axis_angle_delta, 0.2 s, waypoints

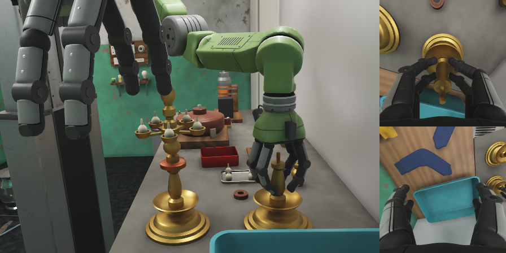R 385 -513 342, 0 0 -100, 0 100 0, 126, tips 18 -74 147, 18 74 147, -18 74 147, -18 -74 147. L 499 -126 93, 0 0 -100, 83 56 -1, 20, tips 18 18 147, 18 -18 146, -18 -18 147, -18 18 146. Base. Camera 540 -766 391, -31 91 -27, 95 31 -6

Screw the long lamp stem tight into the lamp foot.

right position: 0.0 0.0 0.0
left position: 0.0 -0.1 0.0; rotation: 0.00 0.00 1.00 27.0; gripper: 2.0; index: 0.0 -0.1 0.0; middle: 0.0 0.0 0.0; ring: 0.0 0.0 0.0
base: 0.0 0.0 0.0
